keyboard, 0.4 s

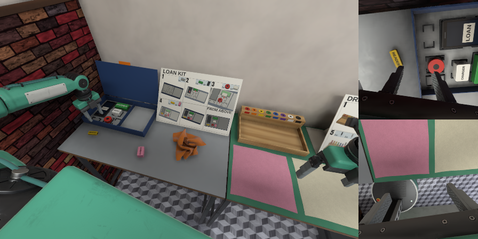R 411 426 174, 0 100 1, 98 0 -19, 110. L -447 569 569, 0 100 0, 53 0 85, 57. Base. Head 24 46. Camera 659, 0 73 69, 100 0 0

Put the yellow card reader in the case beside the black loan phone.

L> a21 f7 s32 q16
